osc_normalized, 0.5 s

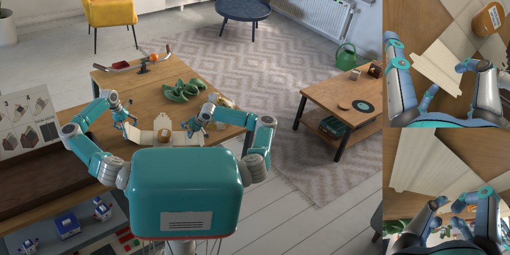R 550 -60 48, 32 40 -86, 5 90 43, 11, tips 0 -5 126, 20 0 91, 0 19 91, -20 0 91. L 552 249 73, 0 -40 -91, -1 -91 40, 46, tips 0 29 111, 95 0 110, 0 -30 112, -94 0 111. Base. Camera -973 120 1348, 76 -10 -64, -8 -100 6

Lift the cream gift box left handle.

[0.002, -0.365, -0.120, 0.082, -0.018, 0.023, 0.90, 0.000, 0.008, -0.002, 0.000, 0.000, 0.000, 0.000, 0.000, 0.000, 0.000, 0.000, 0.000, -0.001, -0.313, -0.276, 0.151, -0.006, -0.003, 0.30, 0.000, 0.000, 0.000, 0.000, 0.000, 0.000, 0.000, 0.003, -0.006, 0.000, 0.000, 0.000, 0.000, 0.000, 0.000]
